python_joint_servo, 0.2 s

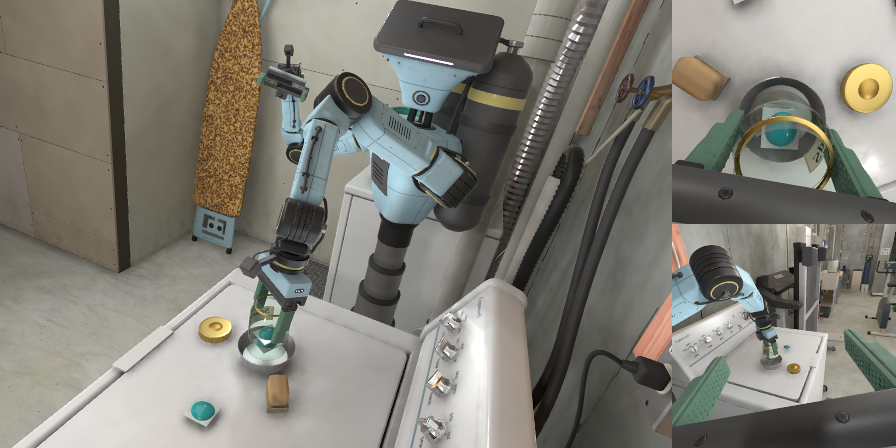R joints 52 33 -10 122 -80 68 -18, 394 -97 1335, 23 97 -7, 96 -21 19, 110. L joints 120 -8 130 100 -108 -48 123, 448 456 1006, 17 6 -98, 36 -93 0, 74. Torso joints 333. Camera 555 1052 1515, -29 -86 -43, -96 23 18
right.servo_j([0.910, 0.571, -0.166, 2.132, -1.396, 1.179, -0.321])
right.gripper.move(0.110)
left.servo_j([2.089, -0.143, 2.275, 1.751, -1.885, -0.840, 2.138])
left.gripper.move(0.074)
torso.move(0.333)

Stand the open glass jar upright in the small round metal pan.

right.servo_j([0.914, 0.572, -0.164, 2.129, -1.393, 1.181, -0.320])
left.servo_j([2.085, -0.164, 2.307, 1.778, -1.858, -0.807, 2.131])
left.gripper.move(0.064)
torso.move(0.332)
